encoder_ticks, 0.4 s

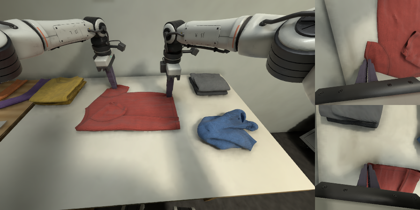R joints 107 -1 -120 48 -57 80 -54, 582 -30 15, 0 0 -100, -99 -11 0, 5. L joints 104 19 -121 42 -62 84 -66, 634 253 14, 1 0 -100, -99 -12 -1, 4. Torso joints 206. Base. Head 3 46. Camera 150 4 377, 70 4 -72, 5 -100 0
3265,2035,686,2597,1399,2962,1429,5,3235,2265,676,2521,1347,2999,1297,4,206,0,0,2048,2081,2568

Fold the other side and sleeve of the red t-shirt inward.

3273,2039,690,2606,1401,2970,1433,6,3260,2276,680,2543,1348,3017,1306,6,206,0,0,2048,2080,2568
